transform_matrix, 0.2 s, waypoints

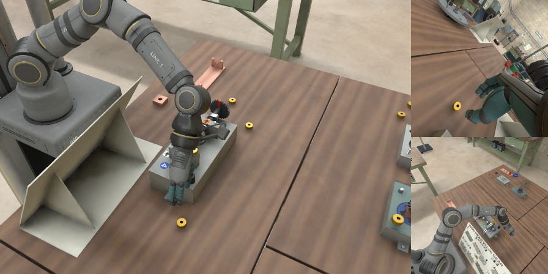R 562 -87 965, -1 0 -100, 15 -99 0, 38, tips 13 14 104, 18 64 105, 3 65 105. Base. Camera 836 -501 1635, -33 63 -70, 88 47 0
matrix: 0.989 0.145 -0.006 0.562 0.145 -0.989 -0.003 -0.087 -0.007 0.002 -1.000 0.965; gripper: 0.038; thumb: 0.013 0.014 0.104; index: 0.018 0.064 0.105; middle: 0.003 0.065 0.105
base: 0.000 0.000 0.000

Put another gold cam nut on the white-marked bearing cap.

matrix: 0.943 0.332 0.002 0.566 0.332 -0.943 0.000 -0.099 0.002 0.000 -1.000 0.929
